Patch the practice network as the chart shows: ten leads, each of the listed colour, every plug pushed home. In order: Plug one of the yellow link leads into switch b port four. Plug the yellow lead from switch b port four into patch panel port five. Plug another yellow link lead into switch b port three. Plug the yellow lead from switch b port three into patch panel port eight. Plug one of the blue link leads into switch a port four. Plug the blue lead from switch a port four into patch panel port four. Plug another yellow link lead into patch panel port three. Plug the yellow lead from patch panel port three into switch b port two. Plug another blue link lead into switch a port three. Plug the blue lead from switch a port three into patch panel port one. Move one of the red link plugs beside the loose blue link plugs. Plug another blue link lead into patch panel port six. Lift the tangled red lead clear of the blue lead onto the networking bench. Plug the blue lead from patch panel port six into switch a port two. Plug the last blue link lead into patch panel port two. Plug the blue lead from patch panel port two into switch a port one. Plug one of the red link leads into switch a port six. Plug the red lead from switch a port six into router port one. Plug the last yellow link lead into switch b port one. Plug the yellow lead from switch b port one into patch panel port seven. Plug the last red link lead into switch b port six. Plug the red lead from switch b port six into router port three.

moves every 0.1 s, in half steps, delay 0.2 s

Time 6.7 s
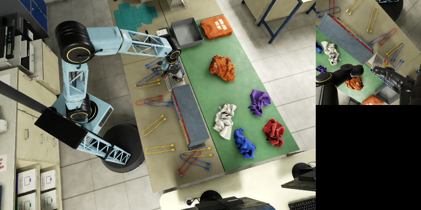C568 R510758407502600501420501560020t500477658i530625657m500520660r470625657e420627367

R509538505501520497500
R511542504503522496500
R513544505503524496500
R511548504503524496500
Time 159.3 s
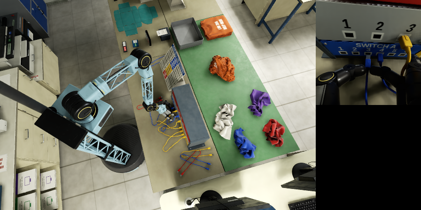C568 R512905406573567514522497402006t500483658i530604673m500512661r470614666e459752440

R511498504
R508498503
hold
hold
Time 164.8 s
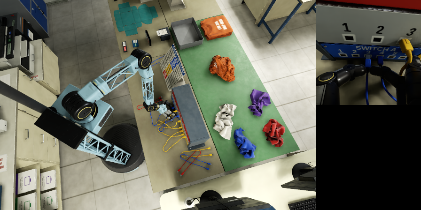C568 R513905406573567515523496403006t500483658i530603673m500512661r470614666e459752439

R498510501
R503508501
R505504502
R508500503
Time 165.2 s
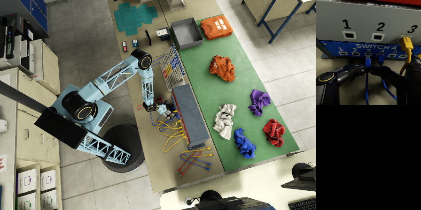C568 R513906406573567515523496403006t500483658i530603673m500512661r470614666e459752439

R508500503500500500500
hold
hold
R488498497e493500508
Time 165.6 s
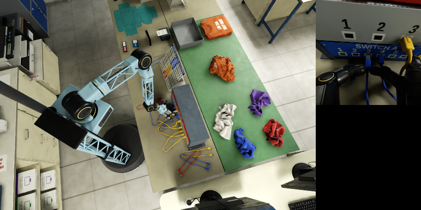C568 R514906407573567514523496403006t500483658i530603673m500512661r470614666e459753439

R472496491
R472496493
hold
hold
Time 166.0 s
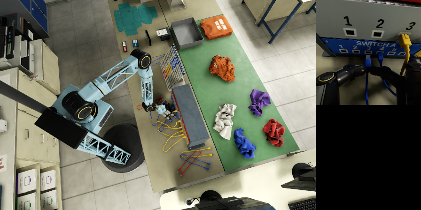C568 R510905406573567515523496403006t500483658i530603673m500512661r470614666e458753440

hold
R510500502
R520500504
R517500503
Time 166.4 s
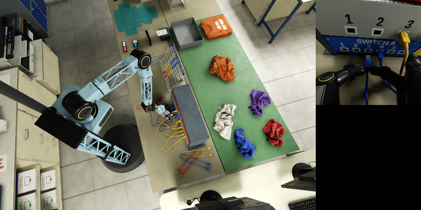C568 R510905406573567515523496403006t500483658i530603673m500512661r470614666e458753440

hold
R500498500
hold
hold
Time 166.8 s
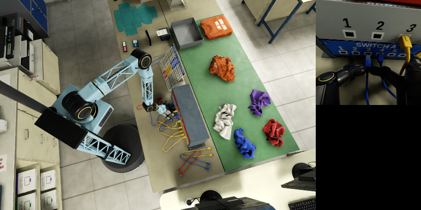C568 R512905406573567515523496403006t500483658i530603673m500512661r470614666e459752440

R503500501
R505498502
R508498503
R508498503
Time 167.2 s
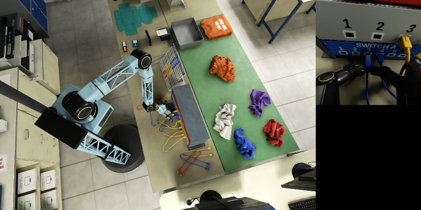C568 R512905406573567515523496403006t500483658i530603673m500512661r470614666e459752440

R508500503
R510500502
hold
hold
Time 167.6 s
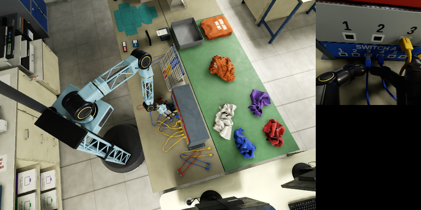C568 R514905407573567514523496403006t500483658i530603673m500512661r470614666e459752439

hold
R511498504
R518500505
R523502507
R526502508
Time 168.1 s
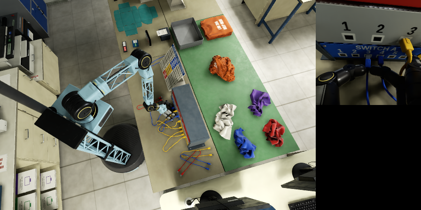C568 R514905407573567514522496403006t500483658i530603673m500512661r470614666e459752439

R526502508
R528502507
hold
Ri500506496r500506495
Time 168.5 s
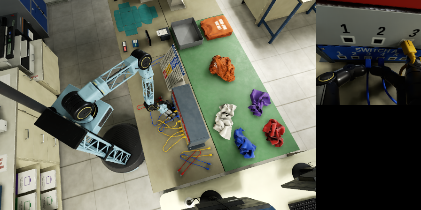C568 R515906407574566514521496402006t500483657i530604673m500513660r470614666e459752439

hold
Ri500506496
Ri500506496r500506495
R522500505499496503500t500499501i500515489m500503500r500505496e500498500
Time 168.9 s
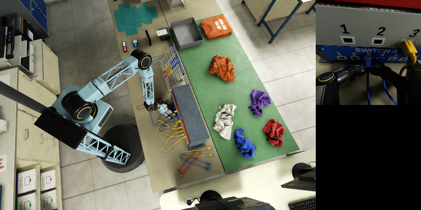C568 R516906407574566513521496402006t500483657i530606671m500513660r470615665e459753439

R510500502500498500500t500494501i500515488m500507500r500505496e497498504
R497500499500500500500t500492502i500513489m500510501r500505496e497498504
R493502499t500492502i500512489m500509501r500505496
R495500498t500497501i500513487m500507501r500505495
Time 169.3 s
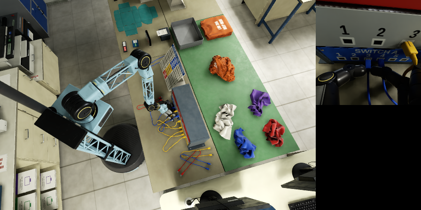C568 R516905407575565513520496402012t500481657i530618663m500517660r470619662e458753440

R493502499498500496500i500509492
R490502498498500492500t500501499i500502498r500504496
R487504500498500490500i500499501r500504496
R488502497498502490500i500497502m500501500r500505495
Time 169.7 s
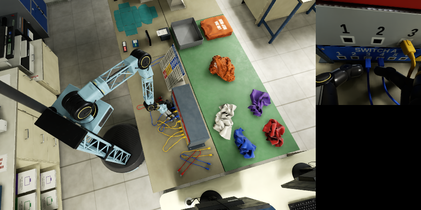C568 R515906407576564512520495402024t500476658i530627654m500524660r470621660e457755441

R489502496i500498502m500499500r500505494
R495500498500502496500m500498500r500506494
Rm500497500r500506493
Ri500500499m500497500r500507492
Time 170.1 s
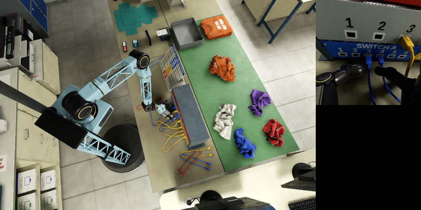C568 R513906407579561511519493402024t500477657i530624658m500524660r470621660e455758443

Ri500501499r500506494
Rt500501501m500498500r500503497
Rt500504500m500495500r500502498
Rm500495500
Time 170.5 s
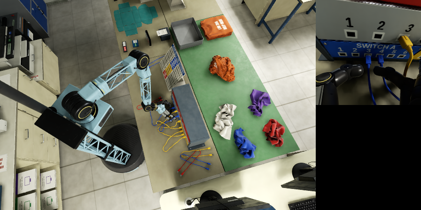C568 R513906407579560511519493402021t500477658i530623658m500521660r470623659e454758443

Rt500504500m500495500
Rt500504500m500496500
Rm500497500
Rt500504500
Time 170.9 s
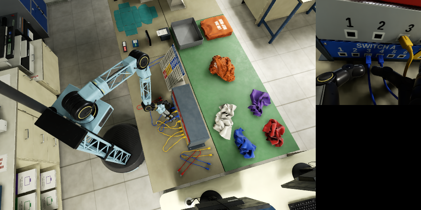C568 R513906407579560511519493402011t500481658i530624658m500515660r470622660e454758443

Rt500503498i500498501m500493497r500502498
R500500500t500501500i500501499m500499500r500503497
R505500502t500501499i500501499m500498499r500503497
R512500503t500500501i500503498m500503501r500503497
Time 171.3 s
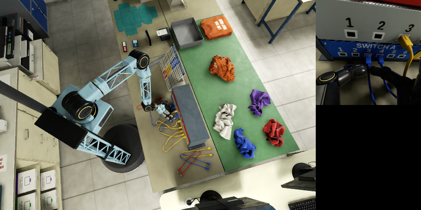C568 R513906407579560511519493402003t500484657i530622659m500510659r470621660e454758443

R515500504i500502498m500502501
R515502504
R520502506r500503497
R524502504
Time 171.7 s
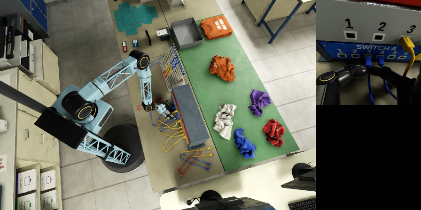C568 R514906407579560511519493402004t500486656i530625657m500513660r470620661e455758443

R522502505
Rt500499502i500499501m500498500r500505495
Rt500501501i500495505m500495498r500503498
Rt500502500i500493506m500492497r500498502
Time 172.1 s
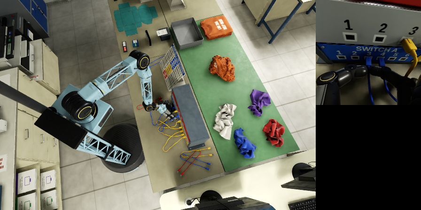C568 R515906407579560511519493402003t500486655i530625656m500512659r470619662e455758442

R512500503m500493497
R504500500t500499501i500498501m500497498r500498501
R497500499t500494502i500504497m500504500r500504497
Rt500491502i500506495m500508501r500507493
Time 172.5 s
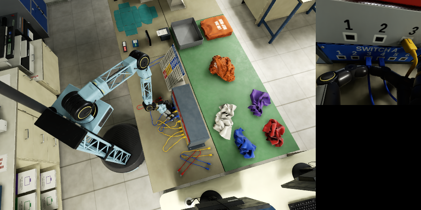C568 R515906407579560511519493402002t500486655i530618662m500512659r470617664e455758442

R496498500t500491503m500510502r500507494
R482492495t500494502e491498509
R464482490t500497501i500504497m500505501
R445470486t500499500m500501500
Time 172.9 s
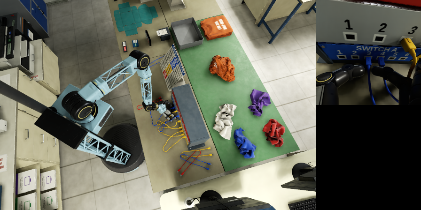C568 R514906407579560511519493402018t500478658i530621660m500520660r470625657e455758443

R429460485500498500500i500503497
R416452486500490500500i500504496m500499500e474482525
R412448497498478501500i500506495e463488533
R419462512496460502500i500507493
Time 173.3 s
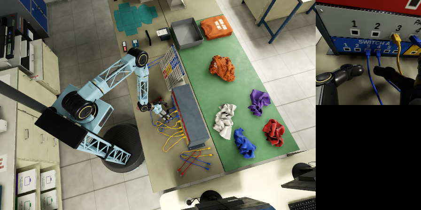C568 R503900405579560513521493402021t500477658i530620661m500521660r470625657e453755445

R429478523495446503500i500504497
R435494526495440503500i500499501
R434500529495438503500e450556526
R432506530495436503500i500499501e442564527
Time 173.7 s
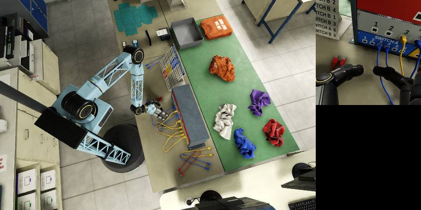C568 R486893408570563533549491413020t500477658i530625657m500521660r470625657e445755451

R435508531494436501500e439566525
R437512530494436501500e435568522
R435516531494436501500e434564520
R432522530494436501500e428570516
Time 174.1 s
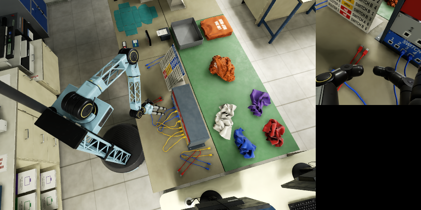C568 R472894414550566556581488443020t500477658i530625657m500521660r470625657e434766457

R438528527495440498500e428570512
R450538521495452498500e438564505
R466542516497466499500e457552498
R482528509500482500500
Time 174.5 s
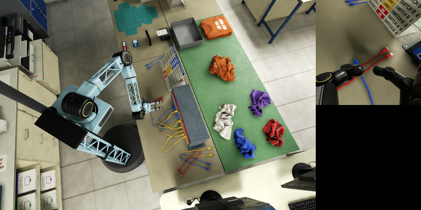C568 R457900421521569569598485486020t500477658i530625657m500521660r470625657e416782461

hold
hold
R500500500
R499504503t500498500m500502500
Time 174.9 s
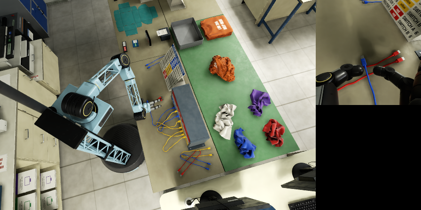C568 R455903422515569570599485493020t500477658i530625657m500521660r470625657e414786460

R498518514t500496500m500504500
R498532523
R499540525e489510501
R498540519e490514498
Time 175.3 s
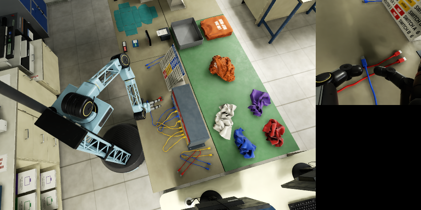C568 R455907424515569571599485493026t500474658i530625657m500524660r470625657e413787460

R499534512e494516496
R499524507
R500512500
hold
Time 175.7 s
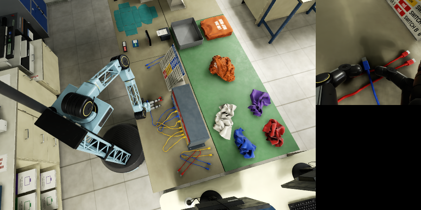C568 R454914427515569570599486493028t500473658i530625657m500525660r470625657e412790459

hold
Rt500502501m500499500
R500502500t500505501m500496500
Rt500506500m500495500
Rm500495500
Rt500503500m500495500
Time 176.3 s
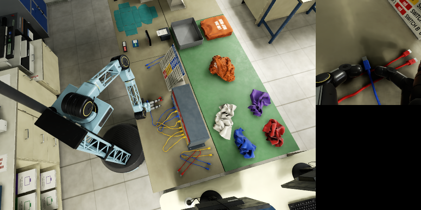C568 R454914427515569570599486493023t500476658i530625657m500523660r470625657e412790459

Rt500502500m500495500
Rt500503500m500495500
Rt500503500m500495500
Rt500504500m500495500
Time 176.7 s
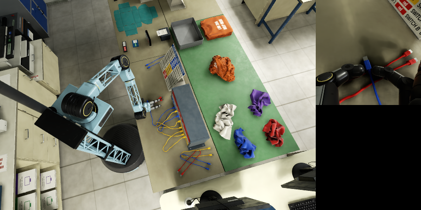C568 R454914427515570570599486493015t500479658i530625657m500517660r470625657e412790459

Rt500504500m500495500
Rt500499500m500499500
Rt500506496i500498502m500488493r500496503
Rt500513492i500495505m500479486r500493506
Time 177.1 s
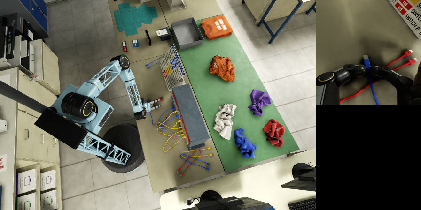C568 R454914427515570570599486493007t500482658i530625657m500513661r470625657e412790459

Ri500491508r500493506
Rt500510495i500491507m500484491r500492506
Rt500509495i500492506m500486492r500492506
Rt500510495i500492506m500485491r500492506
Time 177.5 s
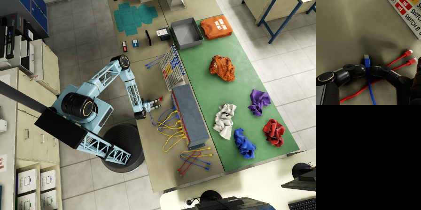C568 R454914427515569570599485493006t500482658i530618663m500512661r470618662e412790459

Rt500511493i500492505m500482489r500492505
Rt500513492i500493505m500480487r500492505
Rt500515491i500496502m500477485r500492505
Rt500516490i500496502m500475483r500492505
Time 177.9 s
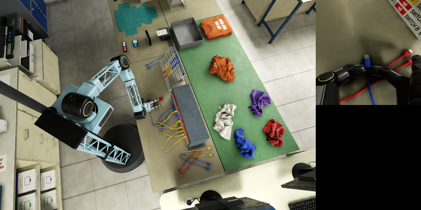C568 R455914427516570570599485493006t500482658i530608670m500512661r470614665e412790459

Rt500518489i500500499m500473481r500492505
Rr500492505
Rm500473481r500492505
Rt500519488r500492505
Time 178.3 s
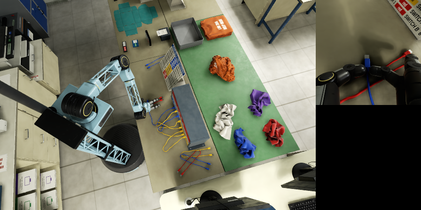C568 R455914427516570570598484493006t500482659i530600675m500511660r470612666e412790459

R499492498
R499474494
R499456483m500472481r500492505e505480506
R498442472t500517489m500475483r500492505e504478509
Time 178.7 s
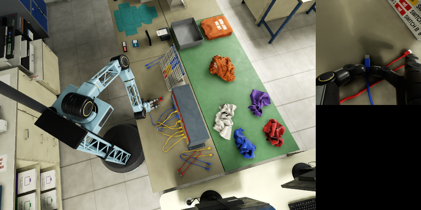C568 R454913427516570570599484493006t500482659i530601674m500511660r470608669e412789460

R497452475t500515490i500506496m500478486r500491504e506486504
R500476487t500517489m500476484r500493503e505492502
Rt500518488m500474482r500495502e502498499
Rt500515490m500478486r500496502
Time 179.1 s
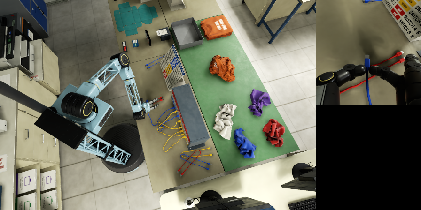C568 R454904423515570570599485493006t500482659i530601674m500511661r470599674e413786461

Rt500512493i500504498m500483490r500494502
Rt500510494i500505497m500486492r500497501
Ri500506496r500510495
Ri500507495r500516492
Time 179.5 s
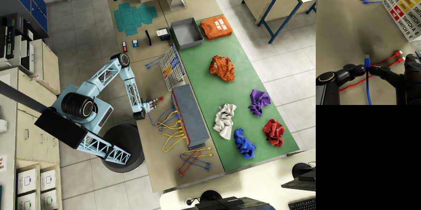C568 R454903422515570570599485493006t500482659i530603674m500511661r470591677e413786461

Ri500509494r500516492
Ri500511492r500515491
Ri500510492r500515490
Ri500508493r500514490
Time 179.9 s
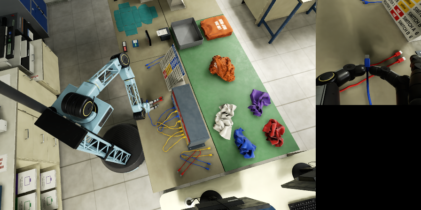C568 R454903422515570570599485493006t500482659i530612667m500511661r470607670e413786461

Ri500509492r500511492
Ri500508493r500508493
hold
hold
